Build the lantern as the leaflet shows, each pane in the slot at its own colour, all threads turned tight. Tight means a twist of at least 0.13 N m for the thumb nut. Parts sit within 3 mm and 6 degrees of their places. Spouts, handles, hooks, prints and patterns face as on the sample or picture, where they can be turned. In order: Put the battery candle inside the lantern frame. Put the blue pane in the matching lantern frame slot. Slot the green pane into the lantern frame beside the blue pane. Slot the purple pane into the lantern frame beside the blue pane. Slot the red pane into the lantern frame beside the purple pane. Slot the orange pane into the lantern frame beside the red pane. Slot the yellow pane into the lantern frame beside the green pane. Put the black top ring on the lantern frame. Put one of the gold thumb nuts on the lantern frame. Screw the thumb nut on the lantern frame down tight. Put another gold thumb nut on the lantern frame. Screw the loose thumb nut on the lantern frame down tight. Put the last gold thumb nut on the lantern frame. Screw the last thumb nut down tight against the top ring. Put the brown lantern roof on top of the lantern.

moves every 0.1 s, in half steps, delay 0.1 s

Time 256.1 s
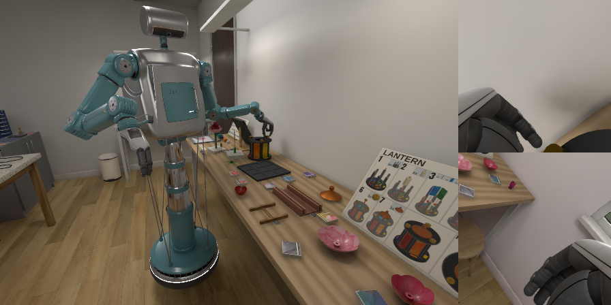C517 R429558414500600500558500418030t515525624i521569625m504570626e351529463 L565581619500600500411500454016t514475625i515432625m507457574e472539626

Lt501500500
hold
L500502500
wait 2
L493500497
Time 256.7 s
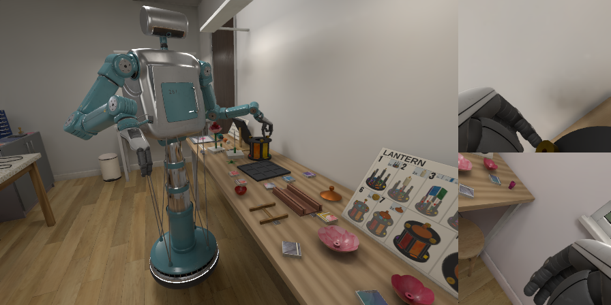C517 R429558414500600500558500418030t515525624i521569625m504570626e351529463 L564581617500600500411500454015t515474624i515432625m507457574e471540625

L489498494
L496498487
L507500479
L507502470i500502500
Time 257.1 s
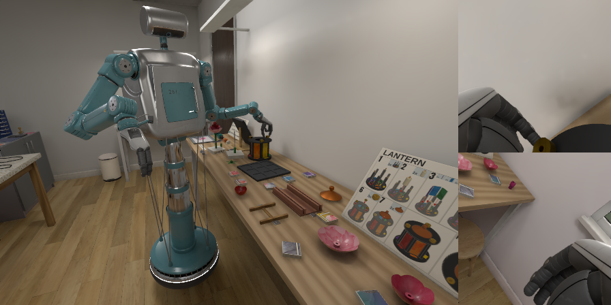C517 R429558414500600500558500418030t515525624i521569625m504570626e351529463 L563581616500600500411500454016t515474624i515430625m507457574e470540624

L506500473e509502492
L523500494i500503500
L542498520i500503500
L526500522i500501500
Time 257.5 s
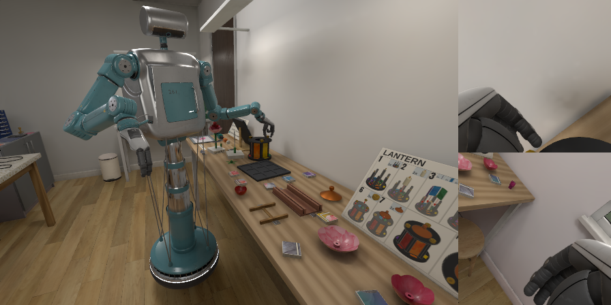C517 R429558414500600500558500418030t515525624i521569625m504570626e351529463 L566581613500600500411500454016t515475624i515432625m507457574e473540622

L494500513
L476500514
L478500524
L491500530
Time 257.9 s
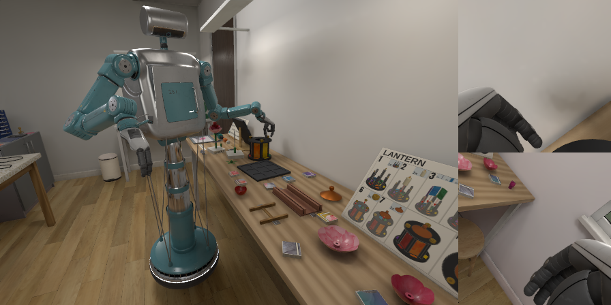C517 R429558414500600500558500418030t515525624i521569625m504570626e351529463 L566581616500600500411500454016t517476625i515432625m507457574e474539624

L496500527
L478500504t498497499
L459500482
L474500480t500499500
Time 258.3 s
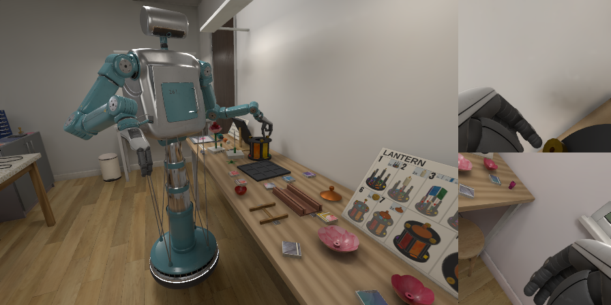C517 R429558414500600500558500418030t515525624i521569625m504570626e351529463 L562581619500600500411500454015t515475624i515432625m507457574e470539626

L506500487
L523502482
L522502474
L509500470
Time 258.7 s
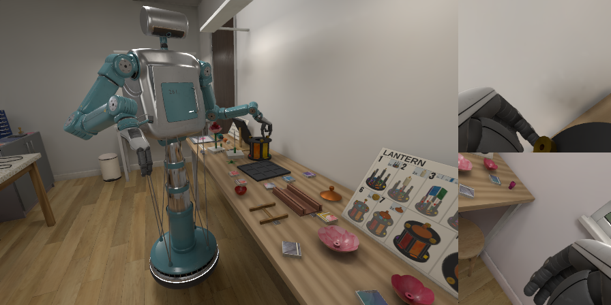C517 R429558414500600500558500418030t515525624i521569625m504570626e351529463 L563581616500600500411500454016t515474624i515430626m507457574e470540624

L504500473
L523500494i501503499
L541500518i501503499
L526498522i500501500
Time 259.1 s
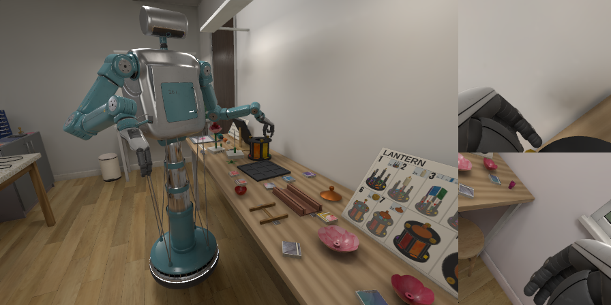C517 R429558414500600500558500418030t515525624i521569625m504570626e351529463 L566581613500600500411500454015t515474624i515432625m507457574e473541621

L494500513i499499500
L478500514e479496518
L480500524
L491500530
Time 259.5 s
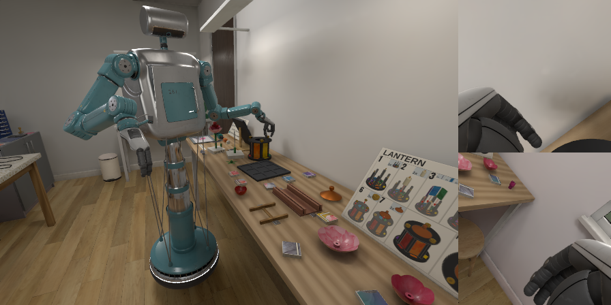C517 R429558414500600500558500418030t515525624i521569625m504570626e351529463 L566581616500600500411500454016t517475625i515432625m507457574e474540623

L496500527t498499499
L476500504t498498499
L459500482t499497499
L474500480t500499500
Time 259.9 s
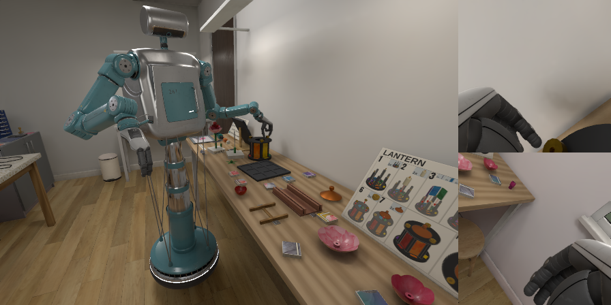C517 R429558414500600500558500418030t515525624i521569625m504570626e351529463 L562581619500600500411500454016t514475624i515432625m507457574e471539626

L506500487
L524502484i501502500
L522502474
L509500468
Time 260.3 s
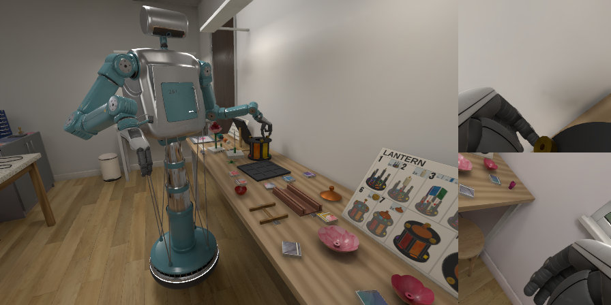C517 R429558414500600500558500418030t515525624i521569625m504570626e351529463 L563581616500600500411500454016t514474624i515430625m507457574e470540625

L504500473i501503500
L523500494
L541500518
L526498522i499500500
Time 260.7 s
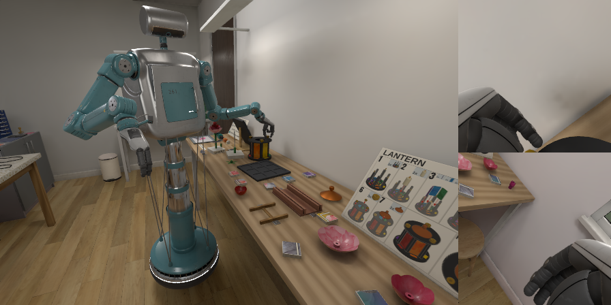C517 R429558414500600500558500418030t515525624i521569625m504570626e351529463 L566581613500600500411500454015t514474624i516432625m507457574e473540622

L494500515
L478500516
L479500522
L490500528
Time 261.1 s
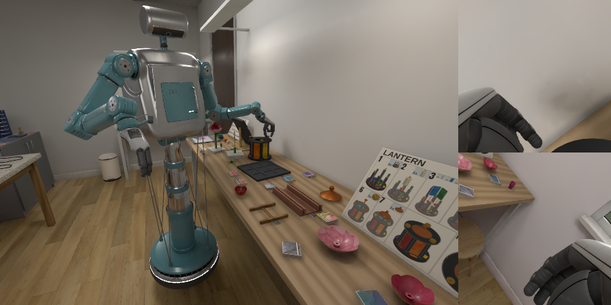C517 R429558414500600500558500418030t515525624i521569625m504570626e351529463 L566581616500600500411500454017t516476624i515432625m507457574e474540623

L498500527
L497500505t499497500
L489500484
L489500482
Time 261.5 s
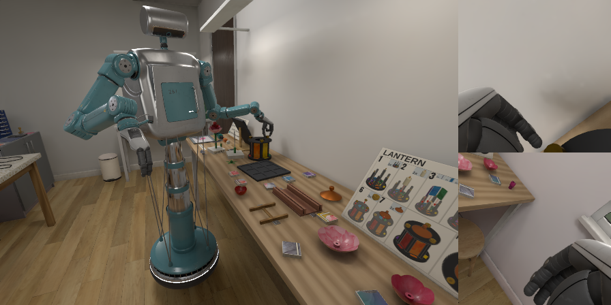C517 R429558414500600500558500418030t515525624i521569625m504570626e351529463 L565581619500600500411500454015t514475624i515432625m507457574e472539625

Lt501499500
Lt501501500
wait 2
L502500498500506500500
L501500496500514500500
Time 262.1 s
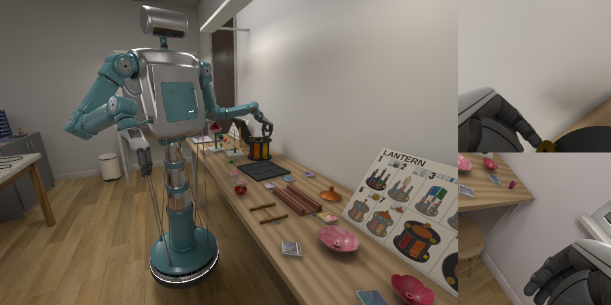C517 R429558414500600500558500418030t515525624i521569625m504570626e351529463 L564581617500600500411500454015t515474624i515432625m507457574e471540624

L501500496500522500500
L501500496500526500500
L504500497500528500500
L504500497500528500500e500482535
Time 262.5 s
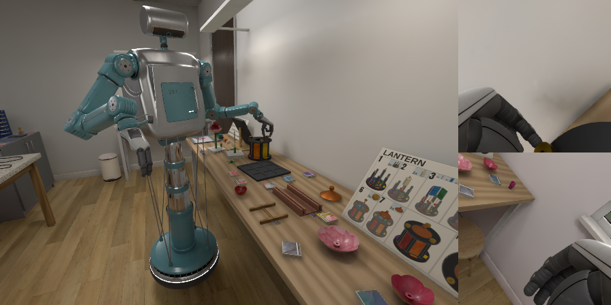C517 R429558414500600500558500418030t515525624i521569625m504570626e351529463 L564581617500600500406500467015t515474624i515432625m507457574e470538628

L502500498500522500500
L500500498500516500500
L500500498
hold
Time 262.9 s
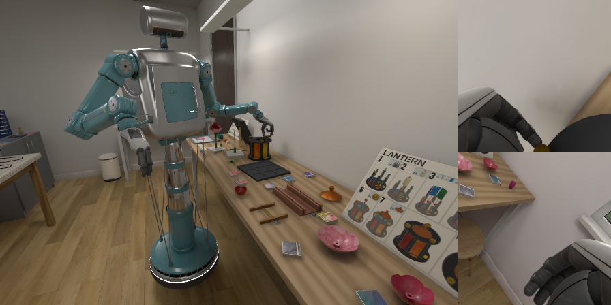C517 R429558414500600500558500418030t515525624i521569625m504570626e351529463 L564581616500600500401500483015t515474624i515432625m507457574e470535634

hold
hold
Lt500495500i500505500
hold
Lt500495500i500506500
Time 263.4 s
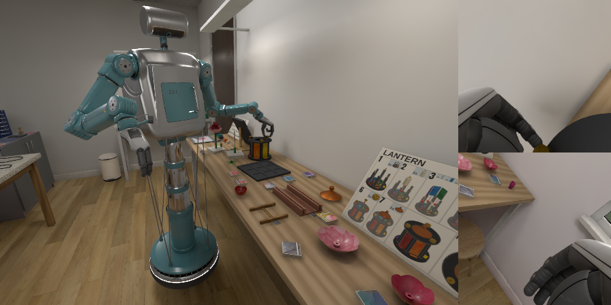C517 R429558414500600500558500418030t515525624i521569625m504570626e351529463 L564581616500600500401500484014t515474624i515433626m507457574e471535634

Lt500498500i500501500
Lt501492498i502510497m500500499
Lt501483494i503519493m500500497
Lt502476491i504525490
Lm500500497
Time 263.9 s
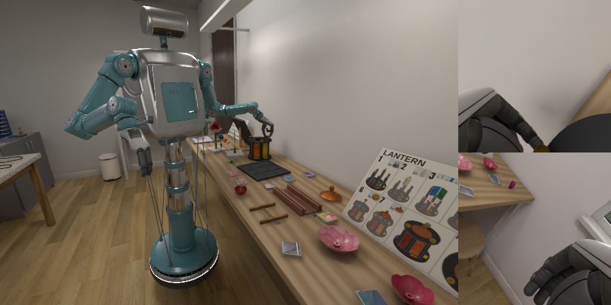C517 R429558414500600500558500418030t515525624i521569625m504570626e351529463 L564581616500600500401500484008t515469624i515437625m507456572e471535634

L500500500m500500497
Lm500500497
Lm500500497
hold
Li505524490m500500497
L500500500500504500500
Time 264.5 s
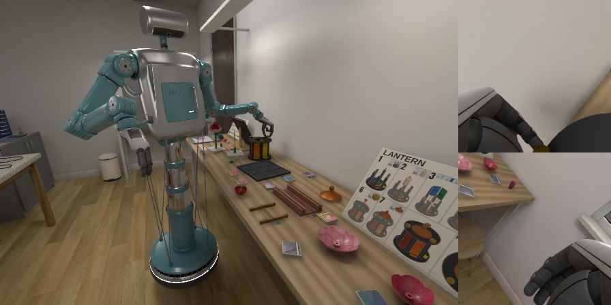C517 R429558414500600500558500418030t515525624i521569625m504570626e351529463 L564581616500600500401500484007t515469624i515437625m507456567e471535634

L500500500500520500500t502477491m500500497
L500500498498538500500
L500500498498546500500t507477492i495523490m500499498
L500500498500548500500
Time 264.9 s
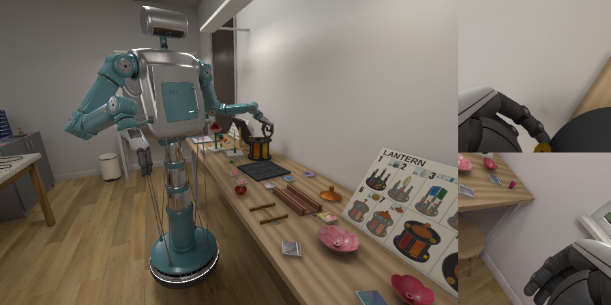C517 R429558414500600500558500418030t515525624i521569625m504570626e351529463 L564581616500600500400500497006t513468624i525439625m507456564e471532638

L500500498500548500500
L498500498500546500500
L498500500500536500500t505476491i496525489
L498500500498526500500
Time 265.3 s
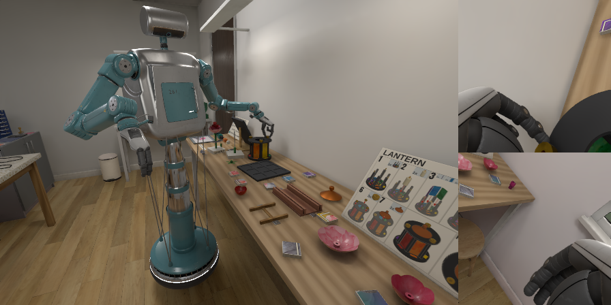C517 R429558414500600500558500418030t515525624i521569625m504570626e351529463 L565581616500600500404500527007t517469624i524438625m507455563e474524647

L498500502500518500500i499524490
L498500502500516500500i504522492
L500500502500516502500
L500500500500518502500
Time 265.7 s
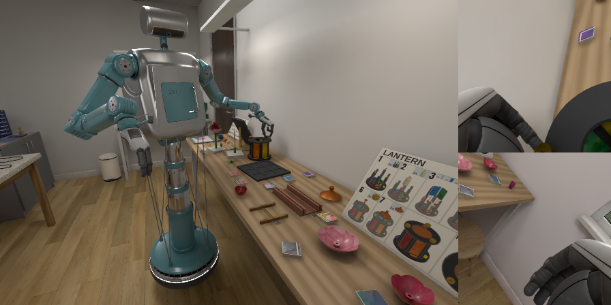C517 R429558414500600500558500418030t515525624i521569625m504570626e351529463 L565581616501600500411501545008t519469624i515437625m507455563e476519650

L500500500500528500500
L498500500500540500500t500477491i504524491
L498500500500546500500
L500500498500548500500
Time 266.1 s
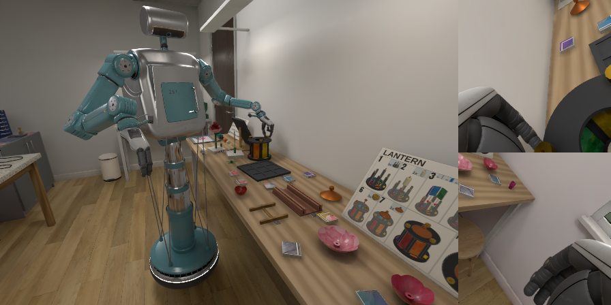C517 R429558414500600500558500418030t515525624i521569625m504570626e351529463 L565581616500600500422500562007t521468624i515437625m507455563e480516651

L498500498500550500500t496479492
L498500498500548502500
L498500498500536502500t493480492
L498500500500524500500
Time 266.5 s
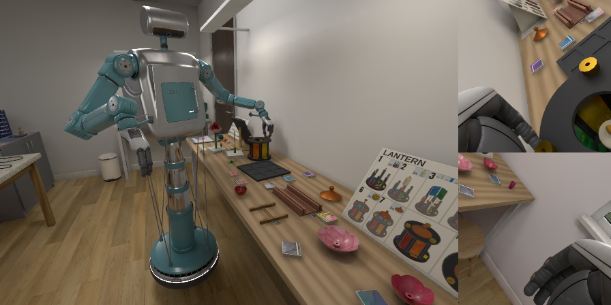C517 R429558414500600500558500418030t515525624i521569625m504570626e351529463 L565581616500600500447500585006t525467624i515436626m507455563e487514650

L496500501500518500500t491480492i505525490
L496500501500518502500
L498500500500518502500t489480493
L500500500500498500500
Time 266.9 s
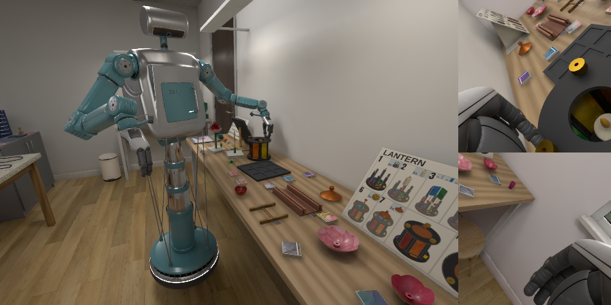C517 R429558414500600500558500418030t515525624i521569625m504570626e351529463 L565581616500600499460501592007t525468624i520436626m507455563e490514648

hold
Lt503482493i497515493
Li498509496
hold
